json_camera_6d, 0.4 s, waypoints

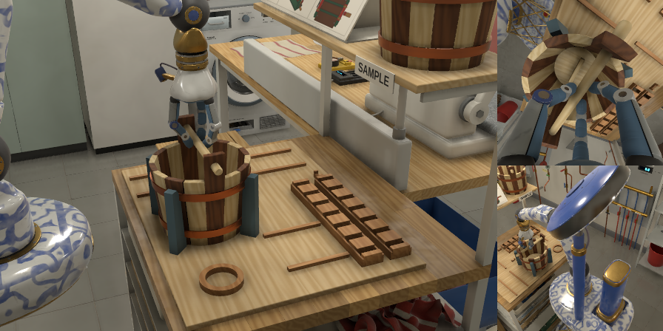R -102 -53 1192, 2 89 46, 94 -17 30, 23, tips 0 -15 149, 18 13 147, -18 13 147. Base. Camera 1565, -2 -90 -44
{"arm": {"position": [-0.102, -0.053, 1.192], "rotation": [-0.346, -0.429, 0.834, 0.938, -0.174, 0.299], "gripper": 0.023, "thumb": [0.000, -0.015, 0.149], "index": [0.018, 0.013, 0.147], "middle": [-0.018, 0.013, 0.147]}, "base": [0.000, 0.000, 0.000]}

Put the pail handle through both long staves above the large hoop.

{"arm": {"position": [-0.102, -0.053, 1.192], "rotation": [-0.345, -0.429, 0.834, 0.938, -0.174, 0.299], "gripper": 0.028, "thumb": [0.000, -0.018, 0.148], "index": [0.021, 0.014, 0.148], "middle": [-0.021, 0.015, 0.147]}, "base": [0.000, 0.000, 0.000]}
